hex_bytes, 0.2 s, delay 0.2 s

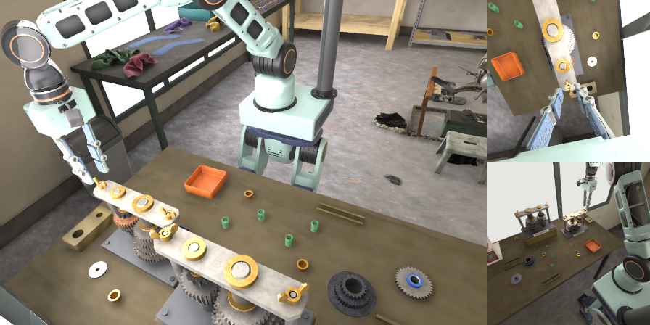R -374 419 505, 0 100 0, -49 0 -87, 30. Base. Camera 649, -5 64 77, 100 7 0

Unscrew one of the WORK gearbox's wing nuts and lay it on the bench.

8097FB86B800800800C7E800800800
